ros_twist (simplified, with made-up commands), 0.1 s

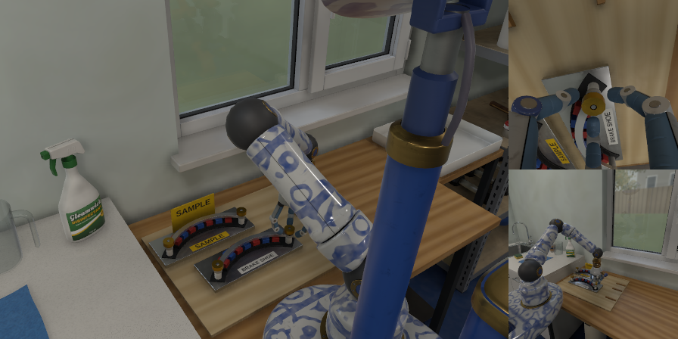R 455 -133 80, 0 10 -100, -76 65 6, 40, tips 0 -28 146, 25 14 147, -24 14 146. Base. Camera -281 491 905, 69 -47 -55, -56 -83 1

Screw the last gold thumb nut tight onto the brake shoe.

twist: {linear: {x: 0.000, y: 0.000, z: 0.000}, angular: {x: 0.02, y: -0.13, z: 1.95}}
gripper: {position: 0.041}
thumb: {thumb_x: 0.000, thumb_y: 0.000, thumb_z: 0.000}
index: {index_x: 0.000, index_y: 0.000, index_z: 0.000}
middle: {middle_x: 0.000, middle_y: 0.000, middle_z: 0.000}
cmd_vel: {linear: {x: 0.000, y: 0.000}, angular: {z: 0.00}}
